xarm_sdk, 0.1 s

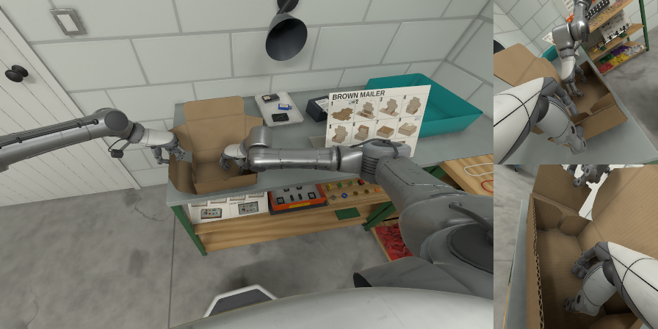R 622 -73 798, 1 -1 -100, 65 76 0, 45, tips 13 18 134, 25 80 134, 7 78 135, -11 45 65. L 627 132 902, 1 -10 -99, -8 99 -10, 14, tips 15 -24 122, 19 -61 123, 7 -48 70, -11 -45 64. Base. Head -13 51. Camera 125 -16 1443, 61 -14 -78, -23 -97 0
right.set_servo_cartesian([622.5, -72.7, 797.9, -179.8, 0.6, 139.1])
right.set_gripper_position(370)
right.move_thumb(13.2, 17.7, 133.6)
right.move_index(25.1, 80.0, 134.4)
right.move_middle(6.7, 78.2, 134.6)
right.move_ring(-11.1, 44.6, 64.8)
left.set_servo_cartesian([627.5, 132.2, 902.3, -174.1, 0.0, -175.4])
left.set_gripper_position(115)
left.move_thumb(15.4, -24.2, 122.1)
left.move_index(19.0, -61.2, 122.9)
left.move_middle(6.8, -47.8, 70.4)
left.move_ring(-10.5, -44.8, 63.8)
base.move(0.0, 0.0, 0.0)
head.move(-13.1, 51.0)

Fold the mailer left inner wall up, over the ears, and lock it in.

right.set_servo_cartesian([620.9, -75.7, 781.3, -179.9, 0.4, 139.2])
right.set_gripper_position(245)
right.move_thumb(13.2, 23.7, 133.6)
right.move_index(25.1, 79.0, 134.6)
right.move_middle(6.7, 79.0, 135.1)
right.move_ring(-11.1, 44.6, 64.9)
left.set_servo_cartesian([628.7, 132.0, 901.1, -174.1, -0.1, -175.4])
left.set_gripper_position(214)
left.move_thumb(13.9, -17.7, 123.4)
left.move_index(17.0, -75.2, 123.9)
left.move_middle(6.8, -44.8, 75.4)
left.move_ring(-10.5, -43.7, 69.8)
